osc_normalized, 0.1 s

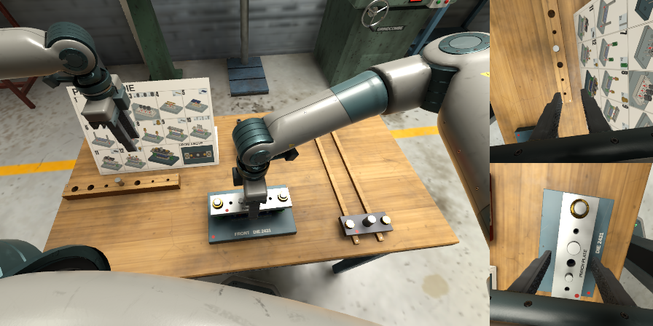R 384 52 108, 0 0 -100, -95 -31 0, 76. L 449 401 209, -1 0 -100, 95 31 -1, 36. Base. Head 12 56. Camera 125 17 688, 54 11 -83, 20 -98 0

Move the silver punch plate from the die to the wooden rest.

[-0.002, -0.001, -0.002, -0.002, 0.003, -0.001, 0.44, 0.000, 0.000, 0.000, 0.000, 0.000, 0.000, 0.43, 0.000, 0.000, 0.000, 0.000, 0.000]
